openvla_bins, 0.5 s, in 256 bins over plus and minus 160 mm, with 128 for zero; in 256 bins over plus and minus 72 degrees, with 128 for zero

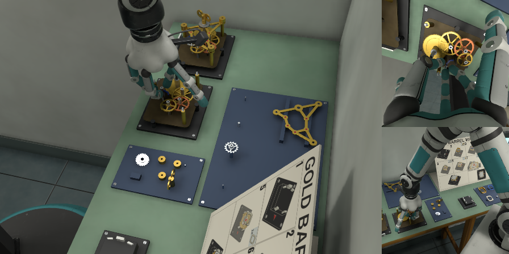R -65 -86 905, 11 59 80, -76 56 -32, 13, tips 0 -15 147, 102 -33 138, 10 12 146, -8 11 146, -103 -33 137. Base. Camera 711, -6 -62 -78

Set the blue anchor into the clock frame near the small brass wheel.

127 119 117 128 128 128 21 128 128 128 135 126 122 128 128 128 127 129 129 122 126 123 128 128 128
